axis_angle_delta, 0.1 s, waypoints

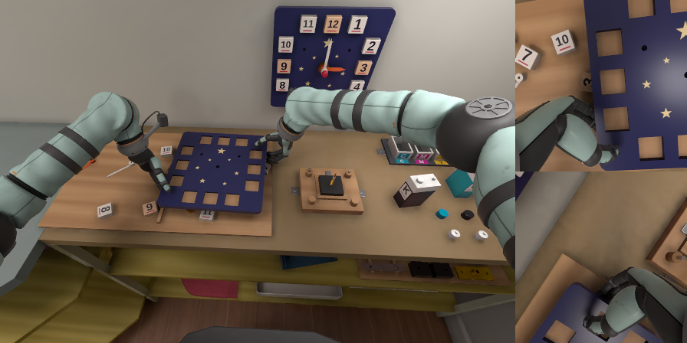R 610 18 44, 21 82 -53, -14 -51 -85, 28, tips 12 19 105, 17 59 106, 4 60 105. L 469 244 44, -64 -55 -53, -40 -34 85, 29, tips 13 -19 104, 18 -60 105, 4 -60 105. Base. Head 3 44. Camera 152 5 541, 61 3 -79, 5 -100 -1

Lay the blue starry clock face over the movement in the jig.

right position: 0.0 0.5 0.1; rotation: -0.05 -0.83 -0.55 0.2; gripper: 2.8; thumb: 0.0 0.1 0.0; index: 0.0 0.0 0.0; middle: 0.0 0.0 0.0
left position: 0.0 -0.5 0.1; rotation: 0.16 -0.41 -0.90 0.4; gripper: 2.8; thumb: 0.0 0.0 0.0; index: 0.0 0.0 0.0; middle: 0.0 0.1 0.0
base: 0.0 0.0 0.0
head: 0.9 -0.6
